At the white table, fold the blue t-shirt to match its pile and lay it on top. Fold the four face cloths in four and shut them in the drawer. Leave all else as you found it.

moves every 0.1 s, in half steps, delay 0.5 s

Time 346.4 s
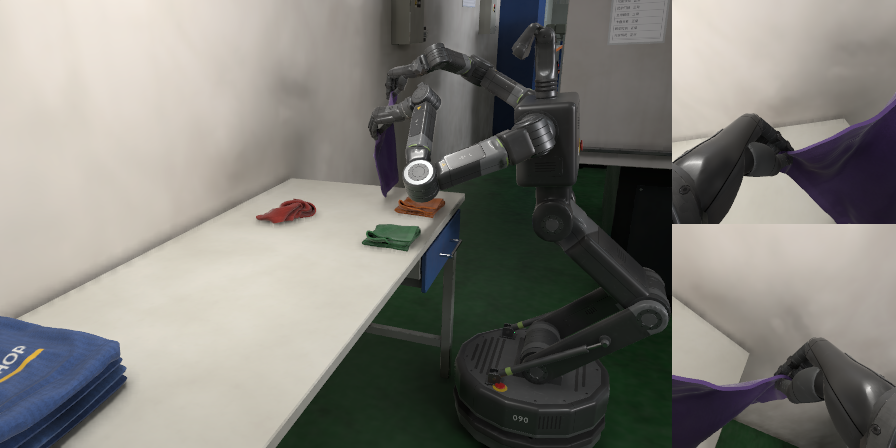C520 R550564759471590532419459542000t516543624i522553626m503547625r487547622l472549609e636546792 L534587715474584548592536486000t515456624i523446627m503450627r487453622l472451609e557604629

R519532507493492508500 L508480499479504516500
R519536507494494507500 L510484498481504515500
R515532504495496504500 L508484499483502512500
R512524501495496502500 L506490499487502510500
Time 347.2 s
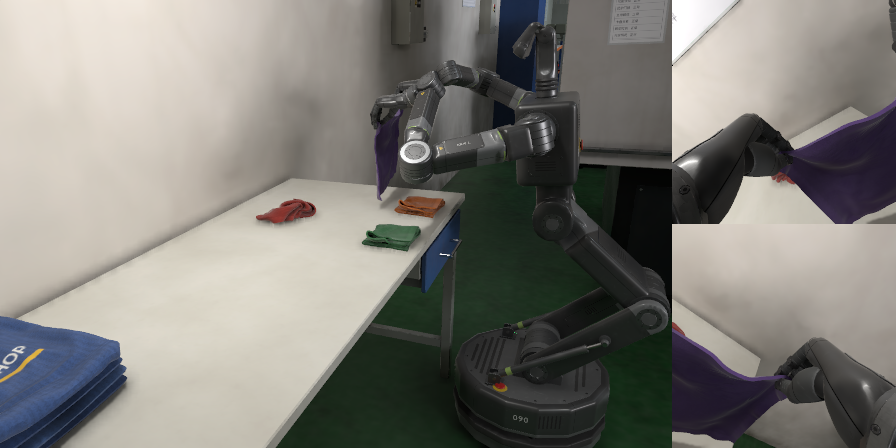C520 R556576762459589522420454538000t516543624i522553626m503547625r487547622l472549609e645558803 L535580714461589525583546467000t515456624i523446627m503450627r487453622l472451609e555593632

hold
R502498499501500502500
hold
hold
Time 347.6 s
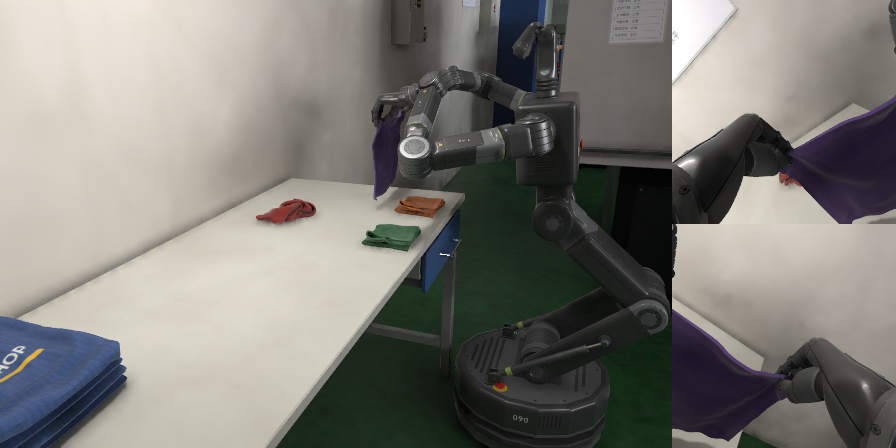C520 R557579762458589519419454537000t516543624i522553626m503547625r487547622l472549609e647561804 L535579714457588520580547463000t515456624i523446627m503450627r487453622l472451609e554591632

hold
hold
hold
hold
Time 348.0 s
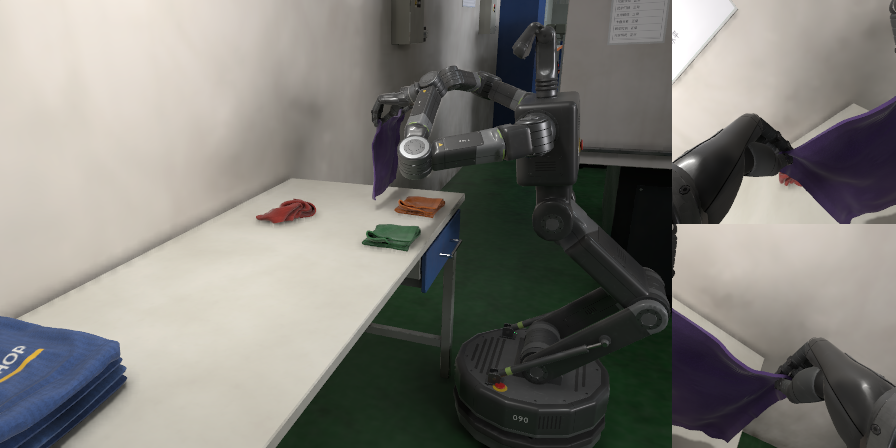C520 R557579762458589519420454537000t516543624i522553626m503547625r487547622l472549609e647560804 L535579714457588520580547464000t515456624i523446627m503450627r487453622l472451609e554591632

hold
hold
hold
hold
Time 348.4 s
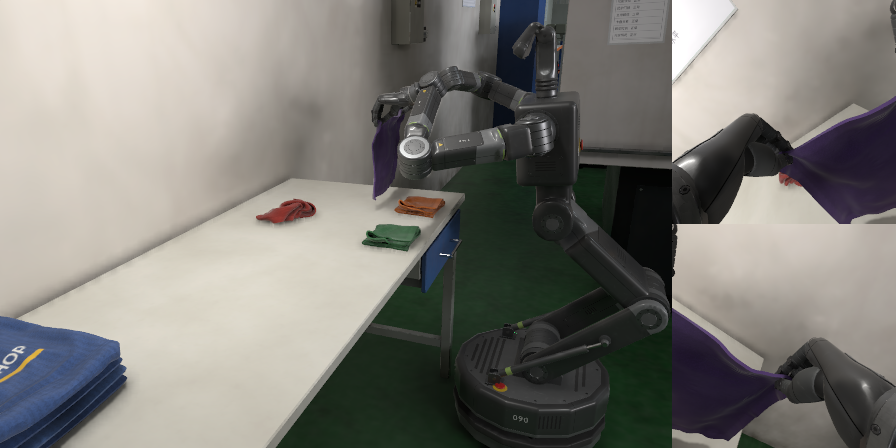C520 R557579762458588519420453537000t516543624i522553626m503547625r487547622l472549609e647561804 L535579714457588520580547464000t515456624i523446627m503450627r487453622l472451609e554591632

R511502495 L510500493
R520510491 L518504487499500498500
R529522487499500498500 L527512483
R529532487500498496500 L529520482497500497500e500506489
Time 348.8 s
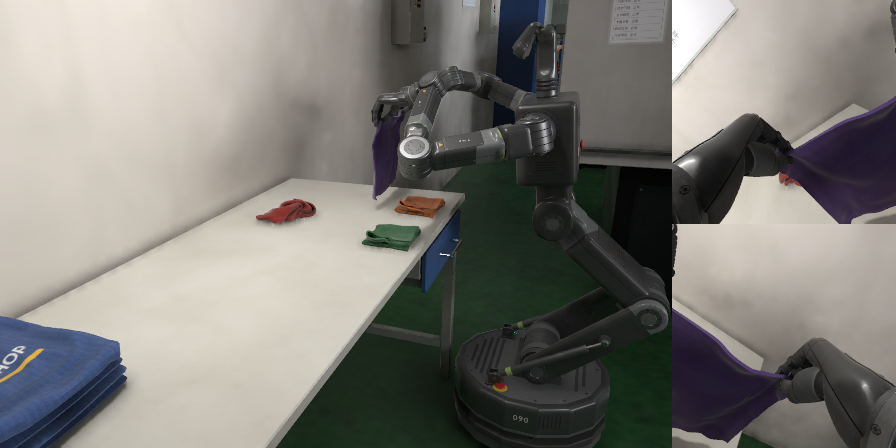C520 R557579762458588519420453537000t516543624i522553626m503547625r487547622l472549609e647561804 L535579714457588520580547464000t515456624i523446627m503450627r487453622l472451609e554591632

R518540492499498494500e503510503 L518530487496500495500
R504544498498500495500e499516503 L502536495497500493500
R484540507498500495500e494518501 L483536506497500493500
R469534514498500495500e491516500 L468532512498500495500
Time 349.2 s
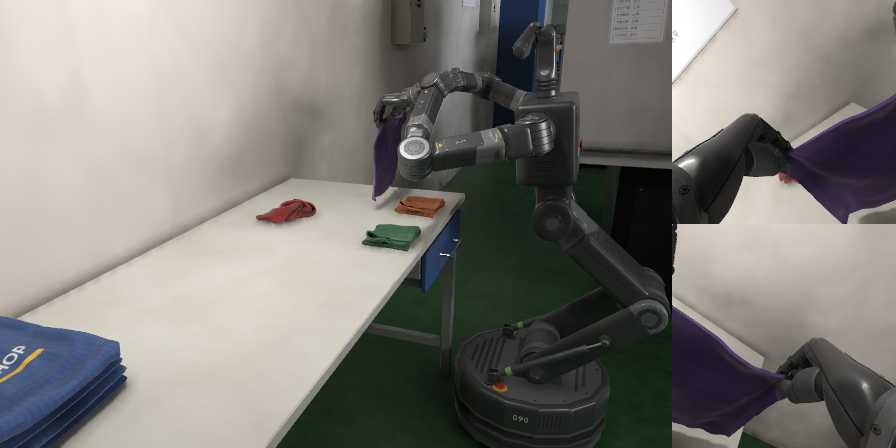C520 R560581761458589519420453537000t516543624i522553626m503547625r487547622l472549609e648561805 L537580713458588520581547464000t515456624i523446627m503450627r487453622l472451609e554591632

R460526518498500495500 L459526516498500496500
R458522519 L455522518498502496500
R457520517498500496500 L456522520498502496500
R457524517498500496500 L458524519498500496500
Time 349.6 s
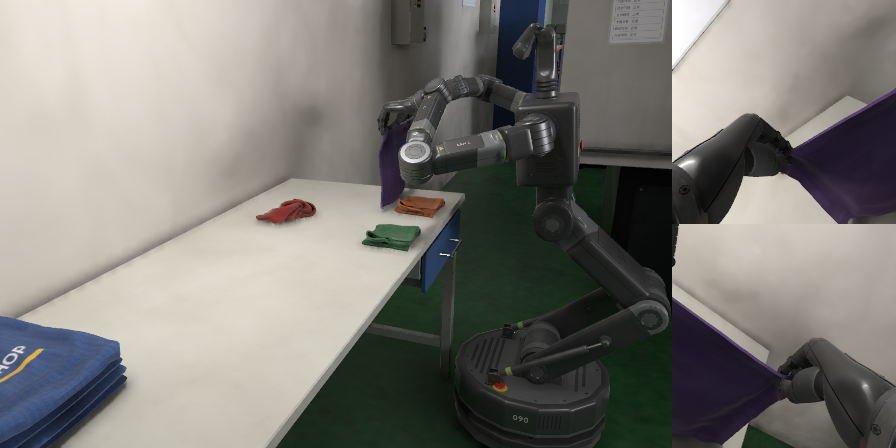C520 R562589760461590518418457537000t516543624i522553626m503547625r487547622l472549609e649564806 L540587711461590518582543463000t515456624i523446627m503450627r487453622l472451609e554594630

R460528518498500496500 L462528517498500496500
R462530517498500496500 L464528517498500496500
R464532517498500496500e483512492 L464532517498500496500
R465532516498500496500e482508490 L463532515498500496500
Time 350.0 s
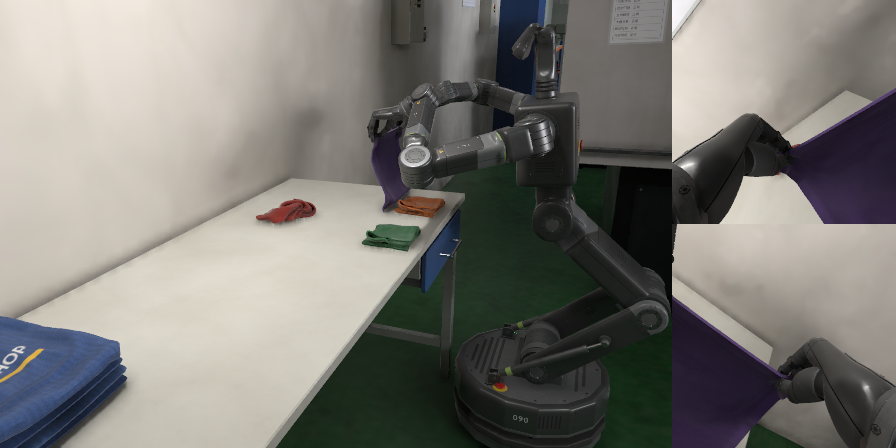C520 R553596764465592517416461538000t516543624i522553626m503547625r487547622l472549609e645568805 L530593715465592516584539461000t515456624i523446627m503450627r487453622l472451609e555598630

R465532516498500496500 L465534514498500496500
R465534514 L467534515498500496500
R465534516499500498500 L465536516
R467536515499500498500 L465536516499500498500
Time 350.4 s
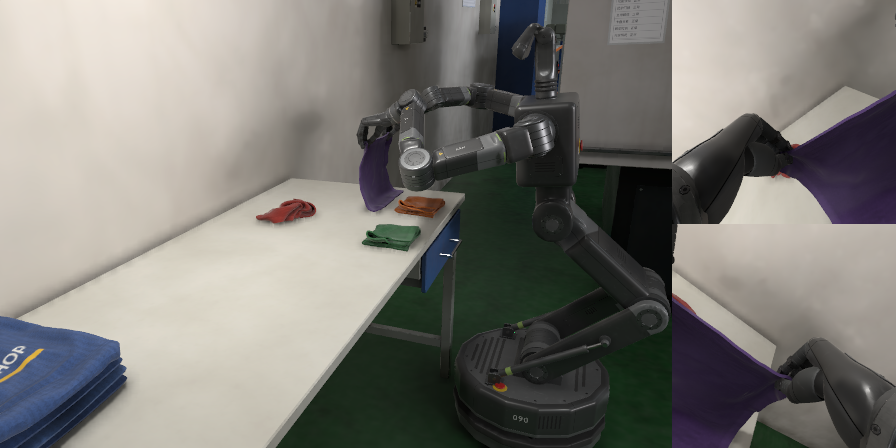C520 R545602768467593515415464538000t516543624i522553626m503547625r487547622l472549609e642570804 L523599718467593515585536461000t515456624i523446627m503450627r487453622l472451609e556599631

R467536515499500498500 L467536515499500498500
R469536514497500499500 L471534513499500498500e502504510
R476528511497500499500 L476528509499500498500
R484520507499500498500 L483520506
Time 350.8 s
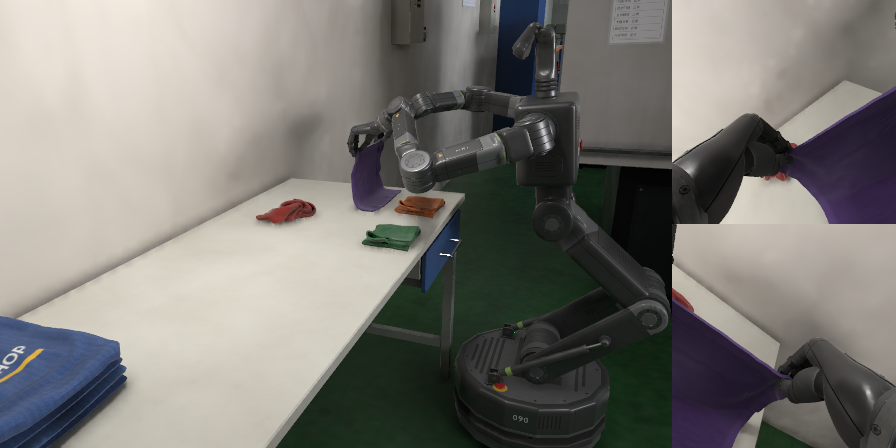C520 R537610771470594514414467539000t516543624i522553626m503547625r487547622l472549609e638574801 L515607722470594513586533460000t515456624i523446627m503450627r487453622l472451609e557602634

R492510501 L493510503
hold
hold
hold
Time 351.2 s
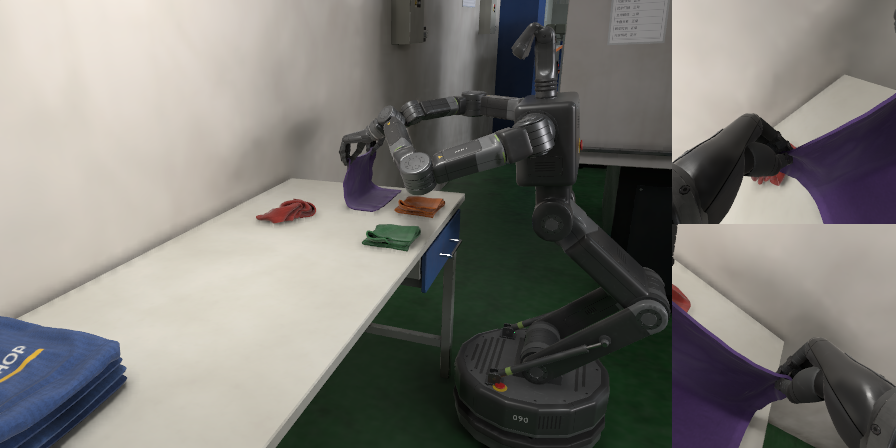C520 R530618775472595513413469539000t516543624i522553626m503547625r487547622l472549609e634578799 L508615725472595512586531460000t515456624i523446627m503450627r487453622l472451609e557603636

hold
hold
hold
hold
R508504494501500502500 L508506494503500501500
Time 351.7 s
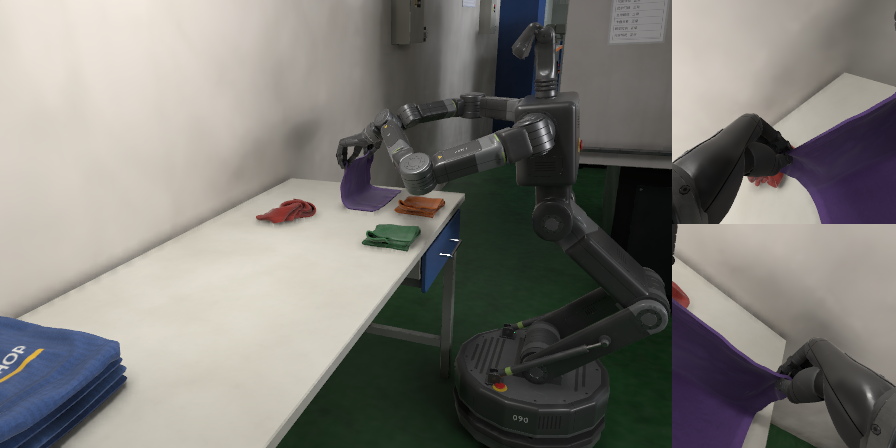C520 R529619775472595513413469539000t516543624i522553626m503547625r487547622l472549609e633578799 L507616726472595512586531460000t515456624i523446627m503450627r487453622l472451609e557604636

R515512489502500505500 L515516489503500503500
R523524483503500507500 L525526482505500506500
R528530480504500509500e513518509 L531532477504500509500
R532530479504500509500 L539536475503500507500
R534530478503500507500 L539534475503500507500
R534530478503500507500 L540534477504500509500
R533532481503500507500 L538536478503500507500e516526467
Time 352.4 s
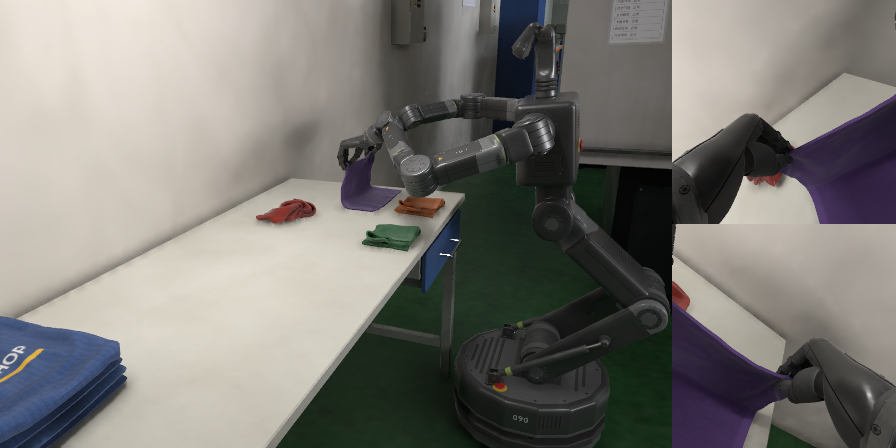C520 R531621774470594514414467539000t516543624i522553626m503547625r487547622l472549609e635581800 L509619725470595514586533461000t515456624i523446627m503450627r487453622l472451609e558607633

R533534481504500509500 L538538478503500507500e516524468
R533536481504500509500 L537538479504500509500e519526469
R533538481503500507500 L536544482503500507500
R530538484502500505500 L532542483502500505500
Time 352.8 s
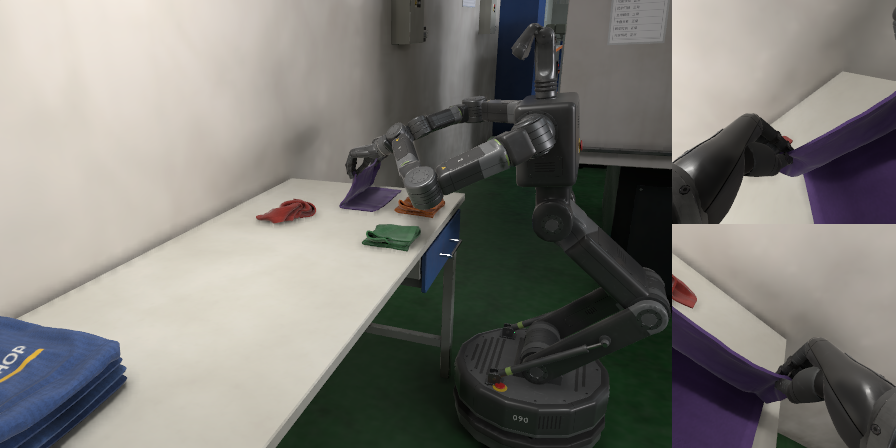C520 R536627770465592516416462538000t516543624i522553626m503547625r487547622l472549609e637584801 L515625721466592516584538462000t515456624i523446627m503450627r487453622l472451609e560613627

R528542485 L530546484
R525540487501500502500e504522498 L526544486
R517534490e501516497 L519538489
R512524492 L512528492
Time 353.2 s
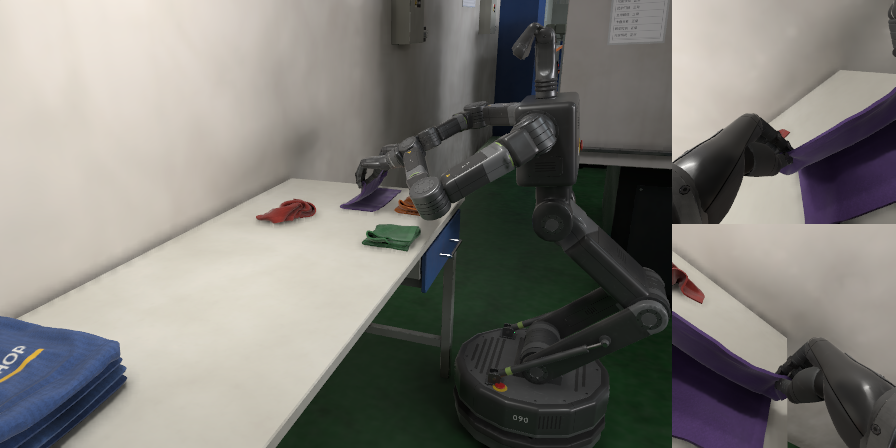C520 R543635766459589519419455537000t516543624i522553626m503547625r487547622l472549609e640591802 L523634716459589519581545463000t515456624i523446627m503450627r487453622l472451609e565620619

R507512497 L506512495
hold
L502498499
hold
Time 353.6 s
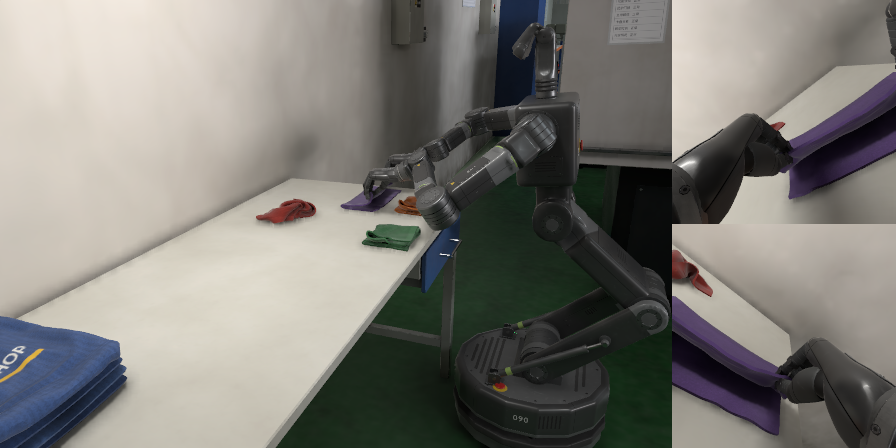C520 R548643764457588520420453537000t516543624i522553626m503547625r487547622l472549609e642595802 L528643713458588520581547464000t515456624i523446627m503450627r487453622l472451609e568624616

hold
hold
hold
L499496498
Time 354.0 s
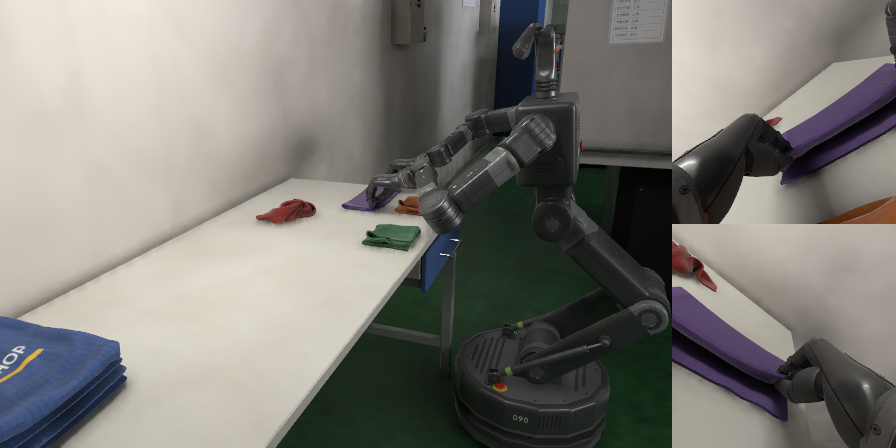C520 R549647763457588520420453537000t516543624i522553626m503547625r487547622l472549609e642597802 L530647712458589520581546463000t515456624i523446627m503450627r487453622l472451609e570626615

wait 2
L502498499
hold
R501498497499500498500t505534480i496476488m502491494r500502500l500501500 L502498499499500498500t505465480i496522489m502512493r500498500l500498500
R503498497497500493500t502515492i498493497m501503498r499511501l499507501 L504498498498500495500t502485492i498506497m501500497r500492501l499493501
R503496497496500491500t500491499i499509499m500515500r500515500l499517501 L504498498496500491500t500510499i499491499m501489499r500479502l499483501
R504496498495500489500t498482501i499515499m499517500r500516500l500519500 L505498498495500489500t500520500i499485500m502483499r500485500l500481500
R505498498495500489500t498478502i498515498m500519500r501510499 L505498498493500490500t500523501i498486499m502482500r501491499l501487499
R505498498495500489500t499486501i499510499m500510500r500508499l501507499 L504498500494500492500t500515501i499492499m501489500r500494499l501493499
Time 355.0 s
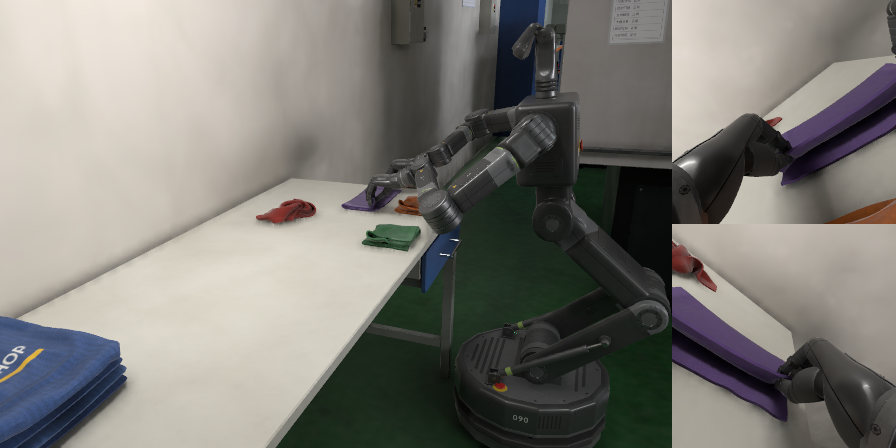C520 R549647763457588520420453537000t516543624i522553626m503547625r487547622l472549609e642597802 L529646712458589520581546463000t515456624i523446627m503450627r487453622l472451609e570626615

R504498498495500489500t500496500i499502500m500503500 L504498500496500491500t500504500i499498499m500497500
R504496498495500489500l501501500 L504498498495500489500i500501500e490486507
R505496498495500489500 L505496498495500489500
R511496495495500489500 L507496497495500489500
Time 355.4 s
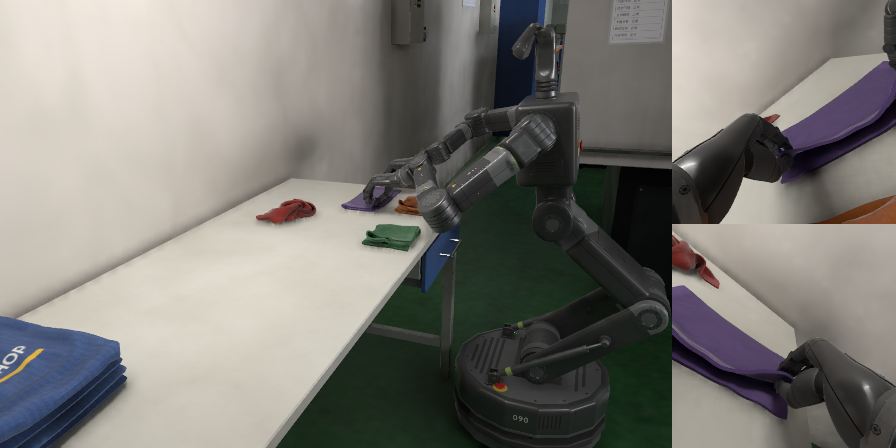C520 R550647762462591517417459538008t516537623i522560626m504560625r487561622l471564610e641596802 L530647712463591517583541462008t515462623i522439626m504441625r487437623l471436610e569625615

R515498493493500485500 L513498494493500485500
R520496491491500480500e496480502 L515496493491500480500
R524496489490500478500e496478502 L516494493490500478500
R525496488490500478500e496480502 L516494493490500478500
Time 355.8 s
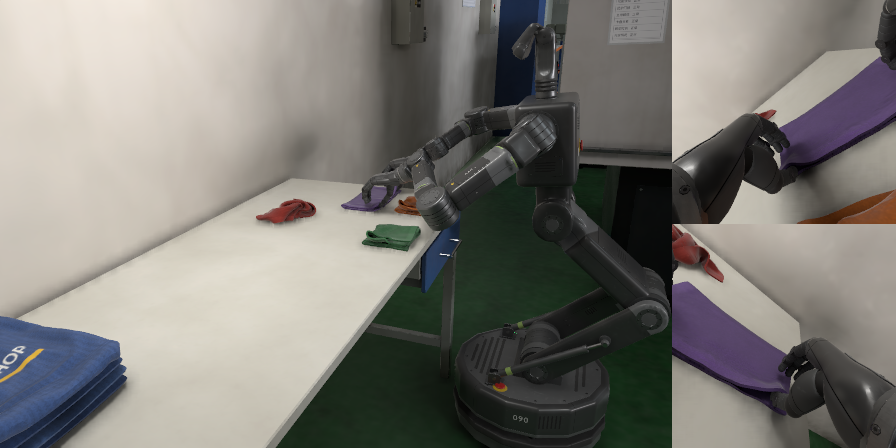C520 R551647762470594514414467539030t515524624i521569625m504569625r487568621l472571609e641594802 L531647712470594514586533461030t515476624i521431625m504431625r487431622l472429609e568624617

R524490489492500482500 L516492491492500482500
R518480492494500487500 L513482494494500487500
R513472494497500493500 L511472495497500493500
R509470496498500496500 L507470497498500496500
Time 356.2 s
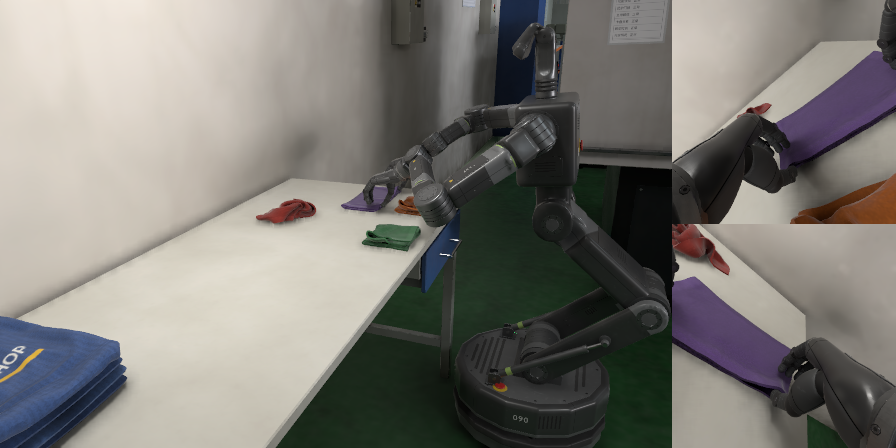C520 R554647761480598509411478541029t515525624i520568625m504568625r487568621l473571609e641591802 L533647711480597509589522460029t515475624i521431626m504431625r487431622l472429609e566622618

R505468498499500498500 L504468498
R503468497 L504468498499500498500
R504470498 L504470498
R504476498 L502476499
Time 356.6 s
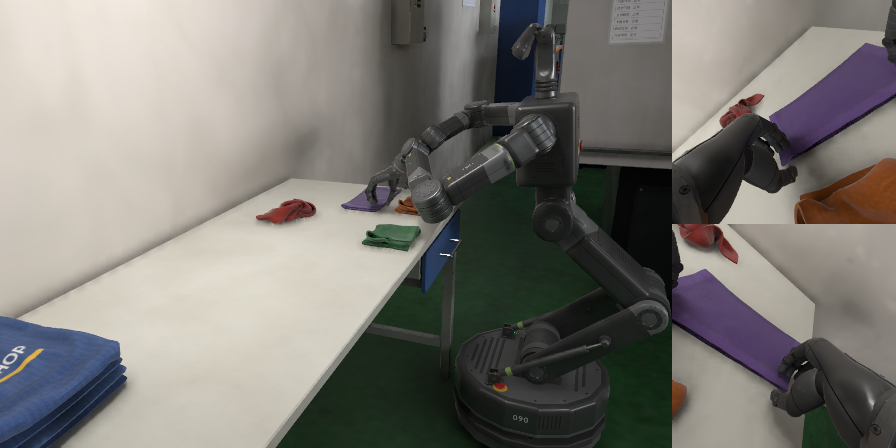C520 R559645758493600503409492541029t515525624i520568625m504568625r487568621l473571609e640587803 L537645709492600503591508459029t515475624i521431626m504431625r487431622l472429609e564619620

R502484499 L502482499
hold
hold
hold
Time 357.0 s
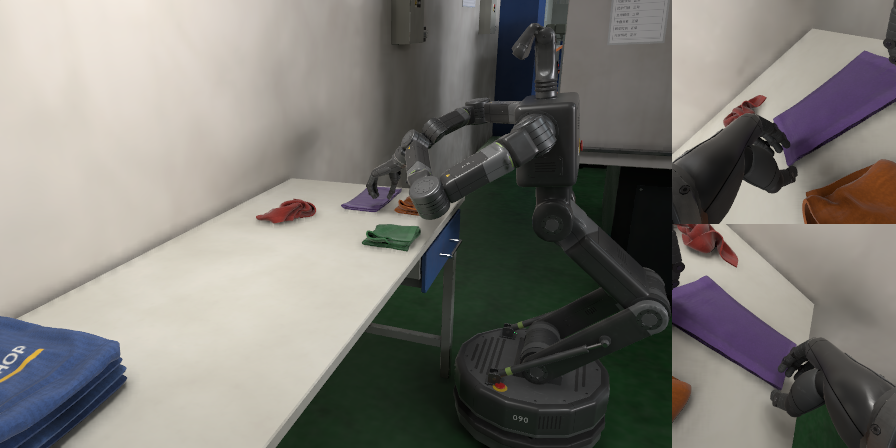C520 R560639758495600502409494542029t515525624i520568625m504568625r487568621l473571609e641585803 L538639709494600503591506459029t515475624i521431626m504431625r487431622l472429609e563617622

hold
hold
L502500499
hold
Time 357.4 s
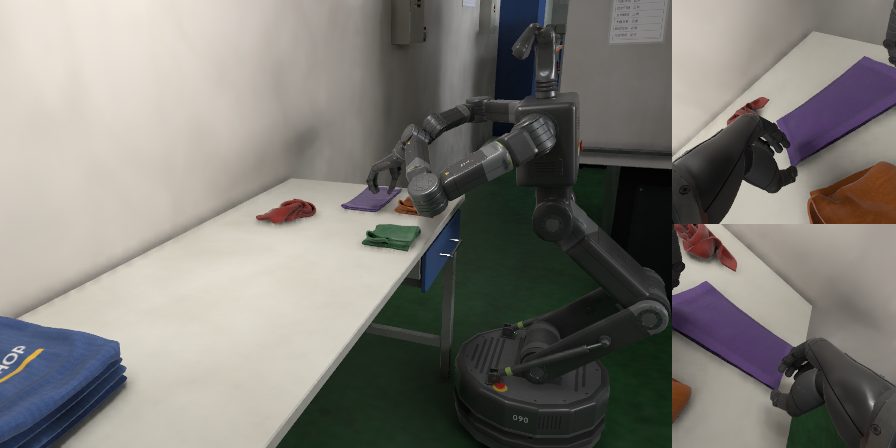C520 R560636758495600502409494542029t515525624i520568625m504568625r487568621l473571609e641583803 L538636709495600502591506459029t515475624i521431626m504431625r487431622l472429609e562616622

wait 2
B504500500
B515500500
B528500500
R495502502499500498500 B536500500
B534500500
